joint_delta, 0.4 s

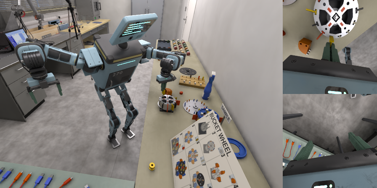R joints 75 125 -37 110 117 -93 -3, 274 -577 240, 0 0 -100, 0 100 0, 110. L joints 119 34 -79 110 92 -100 -121, 470 127 119, 0 0 -100, -28 -96 0, 3. Torso joints 355. Base. Camera 1066 -606 708, -62 54 -57, 64 77 3

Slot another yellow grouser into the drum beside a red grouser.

L493502497504493505501497 B500500500
